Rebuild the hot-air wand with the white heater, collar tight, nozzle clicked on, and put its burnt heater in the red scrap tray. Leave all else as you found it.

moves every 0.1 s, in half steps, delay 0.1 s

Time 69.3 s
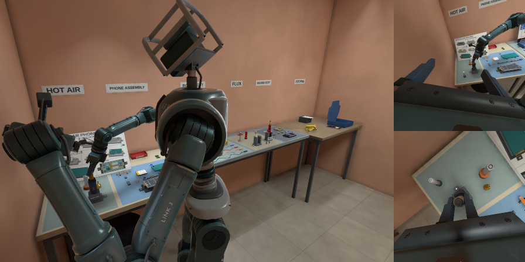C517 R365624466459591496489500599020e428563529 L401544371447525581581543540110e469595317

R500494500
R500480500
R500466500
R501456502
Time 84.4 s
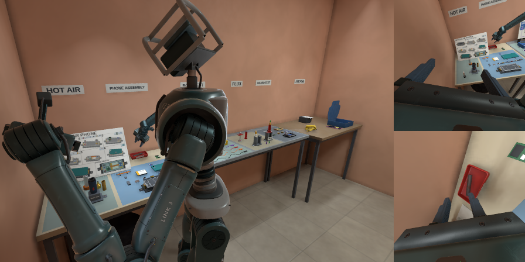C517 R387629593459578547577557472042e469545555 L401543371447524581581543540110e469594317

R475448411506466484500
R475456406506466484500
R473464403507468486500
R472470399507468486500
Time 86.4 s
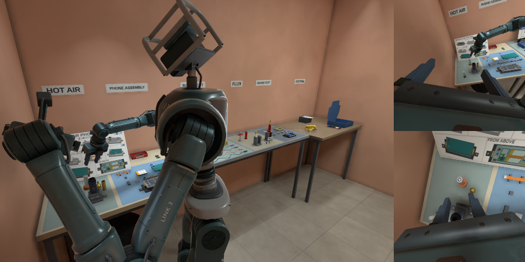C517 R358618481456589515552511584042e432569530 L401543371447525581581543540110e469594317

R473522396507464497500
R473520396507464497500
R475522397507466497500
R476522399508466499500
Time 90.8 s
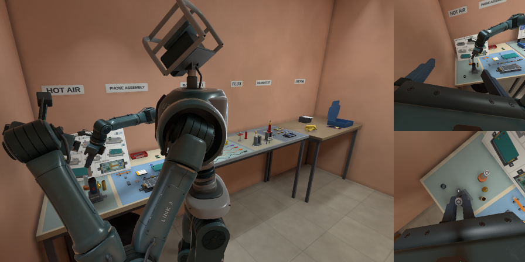C517 R365613466456590496490500599014e430564530 L401543371447524581581543540110e469594317

hold
R500500500
hold
hold
R500506500
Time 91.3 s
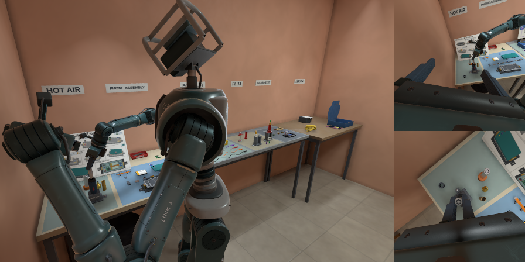C517 R365616466456590496490500599014e430565530 L401543371447525581581543540110e469594317

R501512502
R501516502
R500514500
R501512502
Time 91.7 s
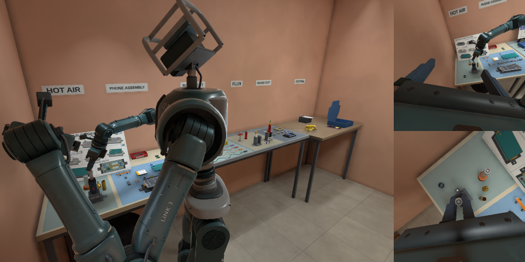C517 R365618466456590495490500599014e431566530 L401543371447525581581543540110e469594317

hold
R501508502
hold
R501510502
R501516502
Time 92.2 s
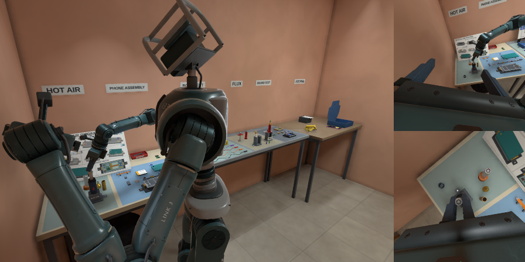C517 R365618466456590495490500599014e431566530 L401543371447524581581543540110e469594317

R503526501
R503532501
R501536502
R500536500
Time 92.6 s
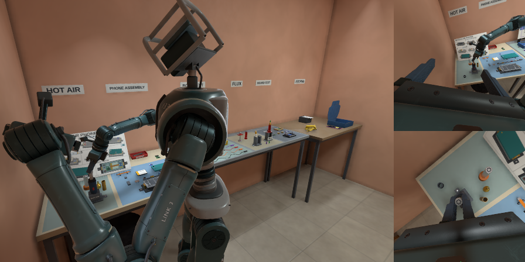C517 R365621466455589495490500599014e431567530 L402543371447524581581543540110e469594317

R502536499
R503536501
hold
hold
hold
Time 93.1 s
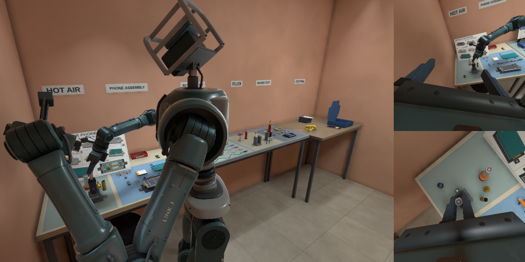C517 R365622466455589496490500599014e431568530 L402543371447524581581543540110e469594317

R503540501
R502544499
R502548499
R502552499
R503552501499498494500
R503552501
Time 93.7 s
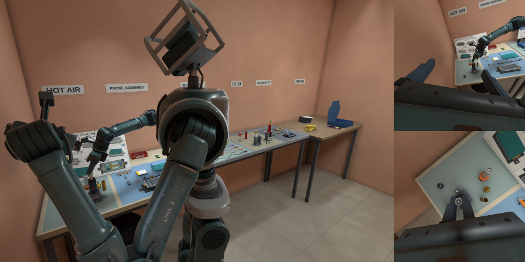C517 R365622466454588496490500599015e431568530 L402543371446524581581543540110e469594317

hold
hold
R503542501
R503534501
R503524501
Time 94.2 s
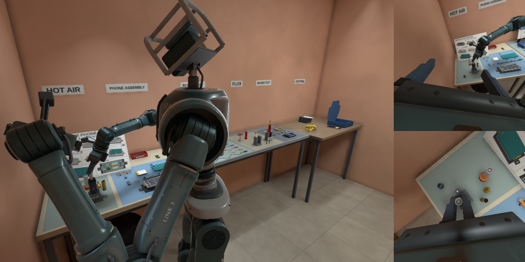C517 R365622466454588495489500599014e432568530 L402543371446524581581543540110e469594317

R504514500501500493500
R504506500
R504498500
R504496500
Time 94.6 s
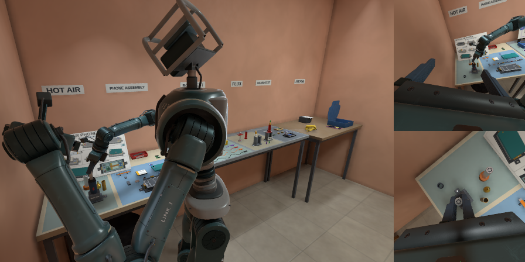C517 R365622466455589495489500599014e431567530 L401543371447525581581543540110e469594317

hold
hold
R505496502498500501500
R505496502496500502500
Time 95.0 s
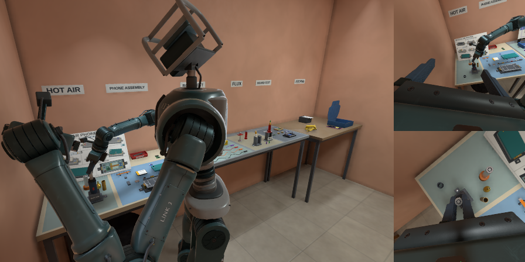C517 R365622466455589495489500599014e431567530 L401543371447525581581543540110e468594317

hold
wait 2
R500500500500500500500 L502498499
hold
hold
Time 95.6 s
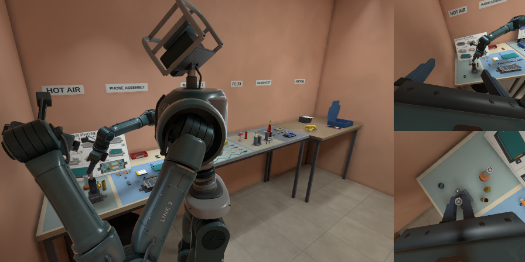C517 R365622467454589493489502599014e432567531 L401543371447525581581543540110e468594317

hold
R500500500500500500510
R500500500500500500509
hold
hold
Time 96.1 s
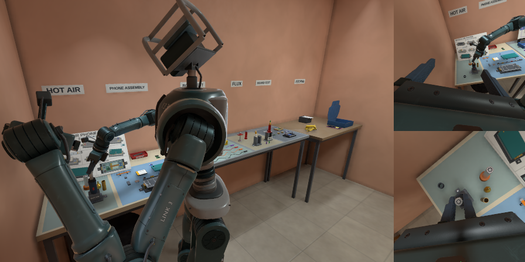C517 R365622467454589493489502599023e432567531 L401543371447525581581543540110e468594317

R503492501
R503474501
R503458503499502498523
R502446504
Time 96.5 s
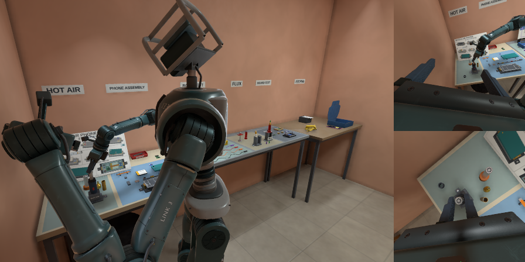C517 R365619467454589493489502599023e432566531 L401543371447525581581543540110e468594317

R501442513502500499500
R503450532
R504472550501500497500
R503506562500500496500
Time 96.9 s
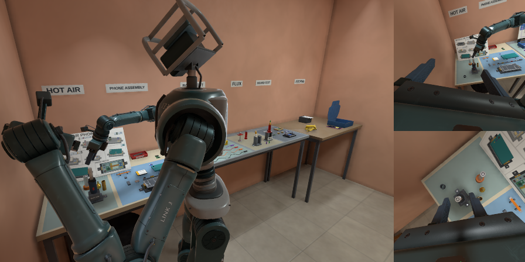C517 R366607470455589494490501599046e433561534 L401543371447524581581543540110e468594317

R503540564
R504568555501500497500
R505586541501500497500
R504592529501500497500
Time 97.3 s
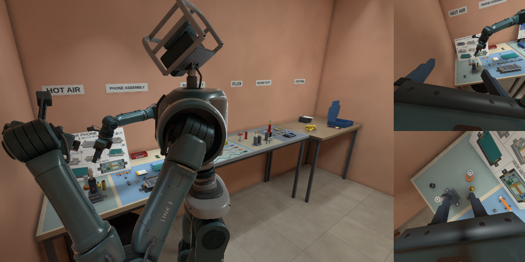C517 R367614483457590494490501599046e440560541 L401543371447525581581543540110e468594317

R502594521501500497500
R502588510501500497500
R502576504
R500556500502500499500
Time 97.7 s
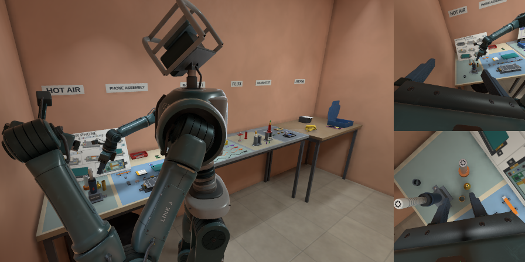C517 R367634488459591495490501599046e442566540 L401543371447525581581543540110e468594317

R500534500
hold
R501504502
hold
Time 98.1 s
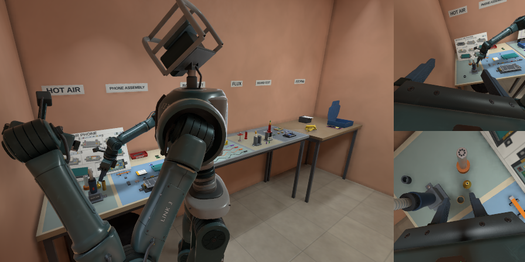C517 R367643488459591496490500599046e442569538 L401543371447525581581543540110e468594317

hold
R500512500
R502526499
R502538499
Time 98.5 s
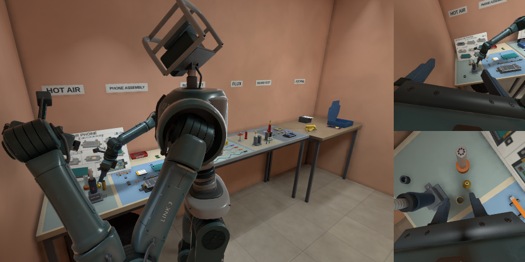C517 R367645489459591496490500599046e442570538 L401543371447525581581543540110e468594317

R501542497500500500484
R502536499
R500524500
R500512500
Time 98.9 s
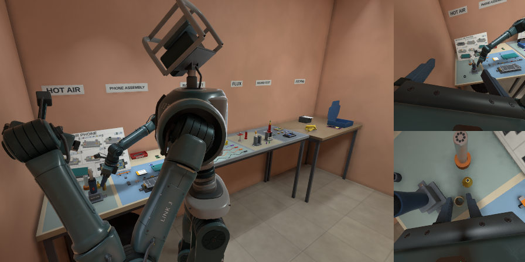C517 R367653489459591496490500599030e441573536 L401543371447525581581543540110e468594317

R500504500
hold
R500500500500500500487
hold
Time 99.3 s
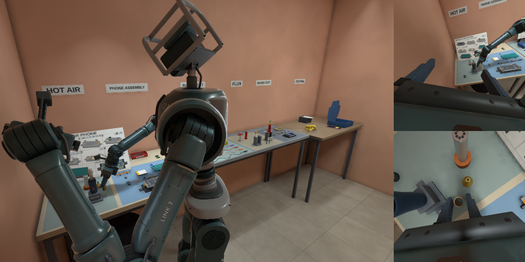C517 R367654489459591496490500599029e441574535 L401543371447525581581543540110e468594317

hold
hold
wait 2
R500482500
R500462500
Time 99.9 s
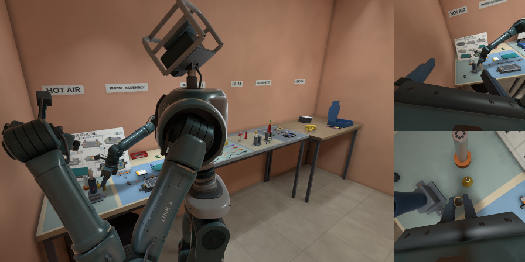C517 R368653489460591496490500599020e441574535 L401543371447525581581543540110e468594317

R500442500
R498426496
R497412493
R497406488
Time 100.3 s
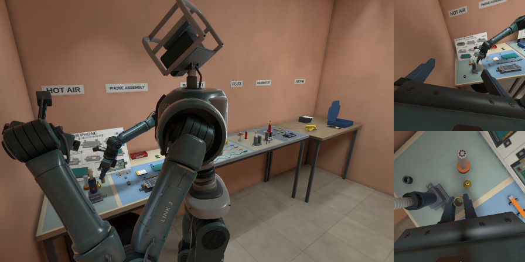C517 R367639488459591496490500599020e442569538 L401543371447525581581543540110e468594317

R497404484
R497406477
R495406467
R495412459
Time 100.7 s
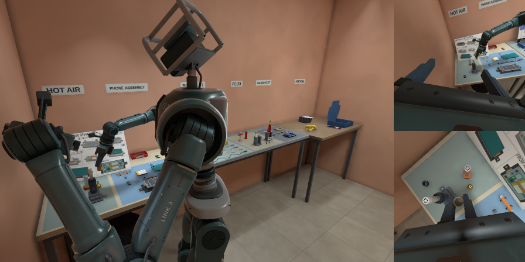C517 R367618483459591496490500599020e440563540 L401543371447525581581543540110e468594317

R494418450
R493434444e459486470
R494466446e462494466
R495496452e470504470
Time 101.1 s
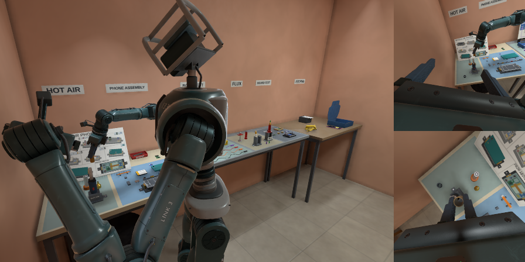C517 R366602472460591495489500599020e433559535 L401543371447525581581543540110e468594317

R496520471
R498530490
R499522498
hold
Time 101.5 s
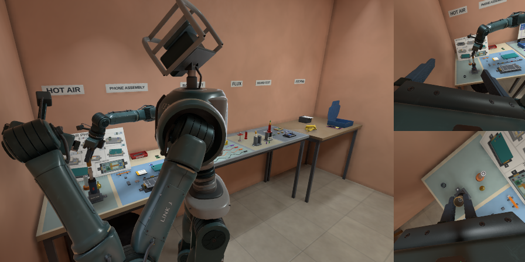C517 R365607467460591496490500599020e429561530 L401543371447525581581543540110e468594317

R500502500501500502500
hold
hold
R502508499
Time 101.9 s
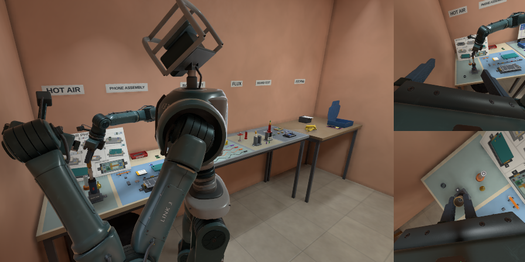C517 R365607467459591496490500599020e429561530 L401543371447525581581543540110e468594317

R501516497
R501512497
hold
hold
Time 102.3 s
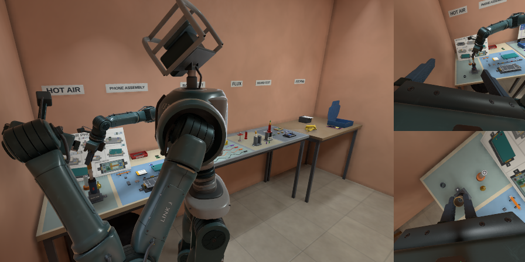C517 R365609466459591496490500599020e429562530 L401543371447525581581543540110e468594317

hold
R500512500
R500526500
R500536500
R500540500
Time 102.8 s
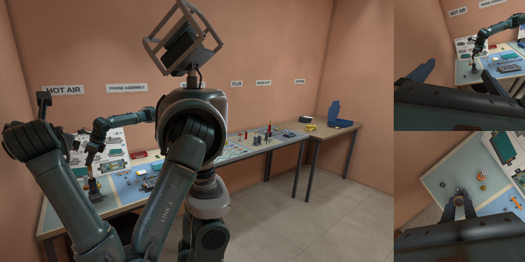C517 R365612466459591496490500599020e429563530 L401543371447525581581543540110e468594317

R499540498
R501536497
R500526500
R500520500
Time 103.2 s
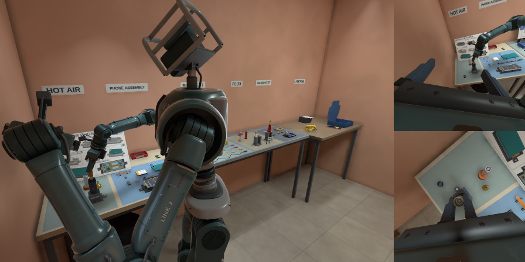C517 R365620466459591496490500599020e430567529 L401543371447525581581543540110e468594317

R500510500
hold
hold
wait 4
R500498500500500500507
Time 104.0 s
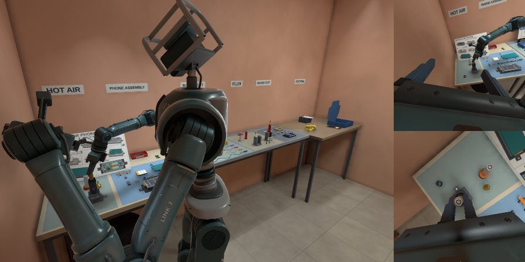C517 R365623466459591496490500599019e430568529 L401543371447525581581543540110e468594317

hold
hold
hold
R500492500
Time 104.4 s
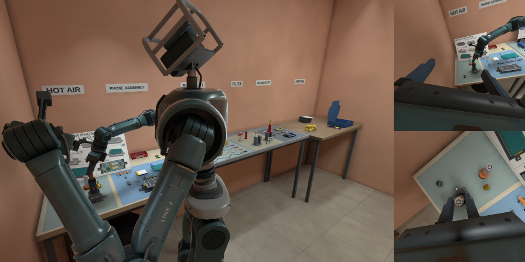C517 R365623466459591496490500599026e430567529 L401543371447525581581543540110e468594317

R501476502
R499456503500500500524
R497442503
R490442511
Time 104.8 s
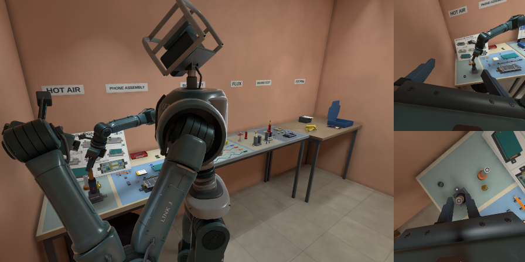C517 R365616467459591496490500599033e430565530 L401543371447525581581543540110e468594317

R476450525
R459474542
R448502555
R443528559499500503500
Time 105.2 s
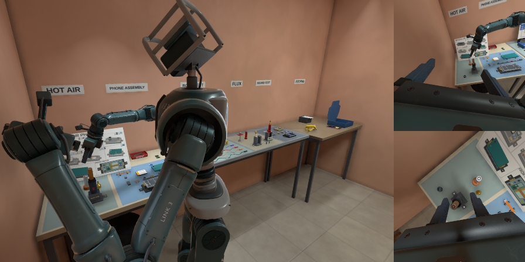C517 R359607473459591496490500599050e430561531 L401543371447524581581543540110e468594317

R445548559
R449560554
R455568548501500502500
R464574537
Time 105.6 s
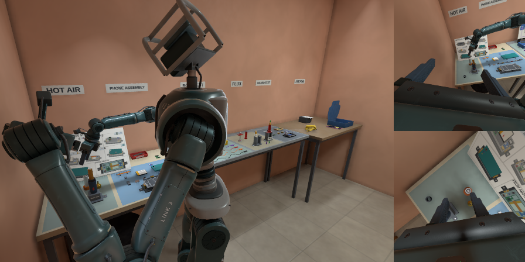C517 R347618486458591495490500599050e431563532 L401543371447525581581543540110e468594317

R475578528
R483570516499500503500
R492552508
R498530501
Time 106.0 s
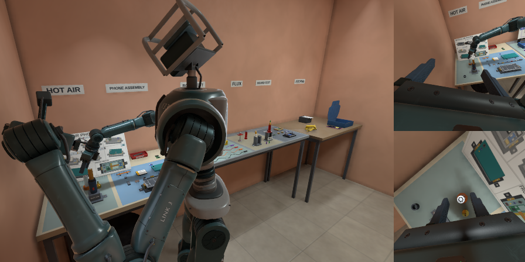C517 R342633492457590495490500599050e430568528 L401543371447525581581543540110e468594317

hold
R500502500
hold
hold
R502516499
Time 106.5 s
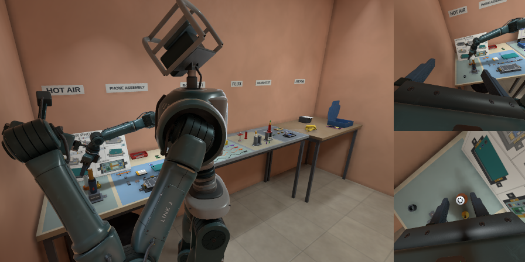C517 R342636492457590495490500599050e430570527 L401543371447525581581543540110e468594317

R502534499
R502550499
R501556497500500500483
R501548497
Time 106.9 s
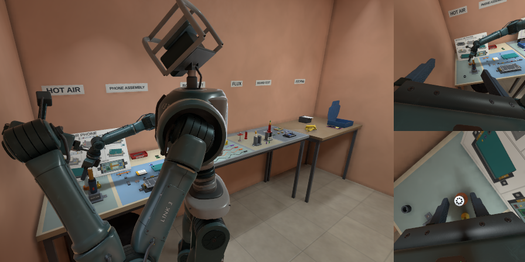C517 R342644492457590495490500599050e430573525 L401543371447525581581543540110e468594317

R499534498
R500518500
hold
hold
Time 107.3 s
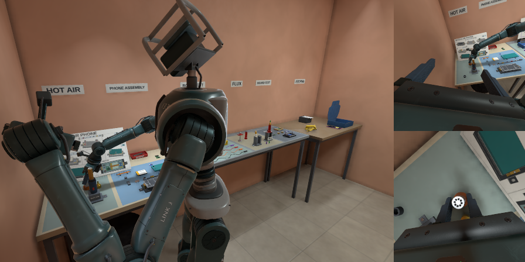C517 R342651492457590496490500600033e430576523 L401543371447525581581543540110e468594317

R500498500500498500482
hold
hold
hold
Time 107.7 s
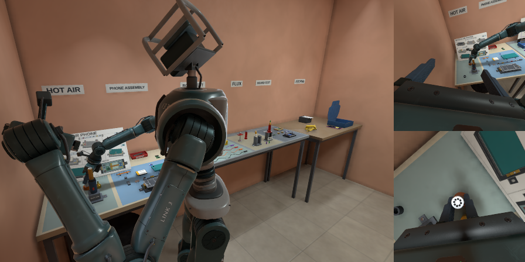C517 R342651492457590495489500599023e430576523 L401543371447525581581543540110e468594317

hold
hold
R500482500500502500490
R500462500
R502440499
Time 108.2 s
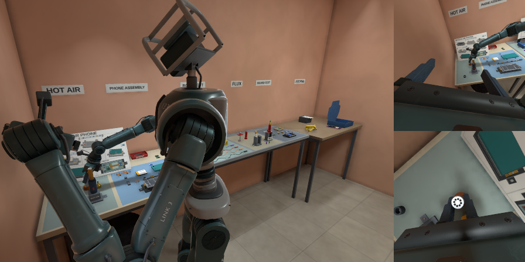C517 R342648492457590496490500600022e430575523 L401543371447525581581543540110e468594317

R505424496
R508408492
R514404487
R520404481
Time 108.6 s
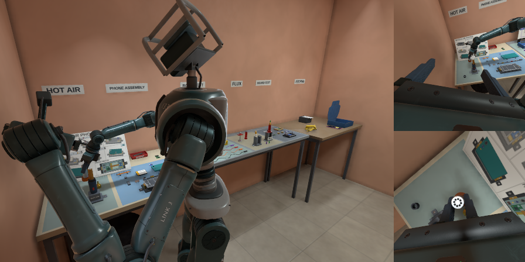C517 R343631490457590496490500600022e431569528 L401543371447525581581543540110e468594317

R524406475e502462519
R530412468e497464512
R535416461500500500500
R543422453
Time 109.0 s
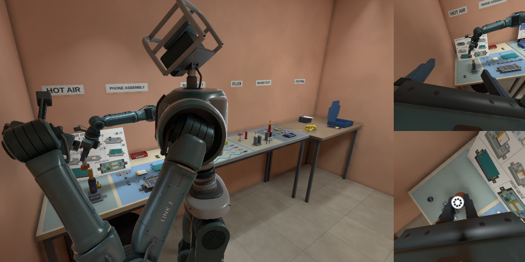C517 R349610484457590495490500599022e431561533 L401543371447525581581543540110e468594317

R548430449
R552446443
R550468444
R539500455
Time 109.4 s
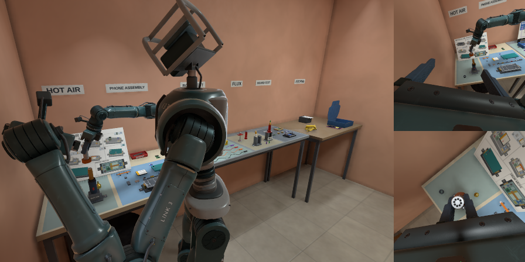C517 R360597472457590495490500599022e430557533 L401543371447524581581543540110e468594317

R527526471
R513538486
R504534494
R502522499
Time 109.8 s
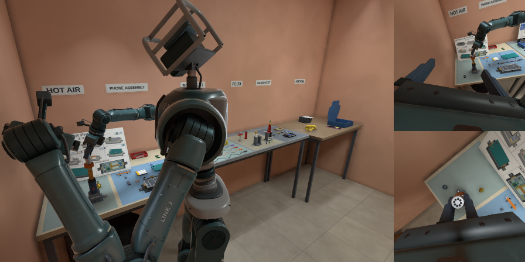C517 R365602467457590496490500599022e429560531 L401543371447525581581543540110e468594317

R500506500
hold
hold
R501504497
R503510497
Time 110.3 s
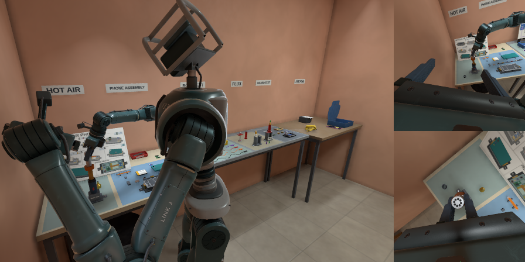C517 R365604466457590496490500599022e429561531 L401543371447525581581543540110e468594317

R501516497
R499516498
R500510500
hold
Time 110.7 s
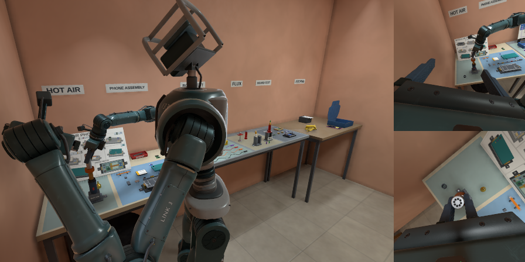C517 R365607466457590496490500599022e429562530 L401543371447525581581543540110e468594317

hold
R500522500
R500540500
R500554500 L498500501
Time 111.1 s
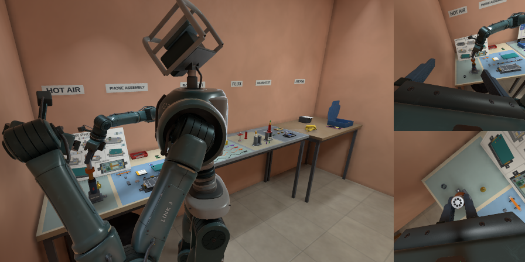C517 R365609466457590496490500599022e429562530 L402543371447524581581543540110e468594317

R499546503
R503536501
R502526499
R500514500
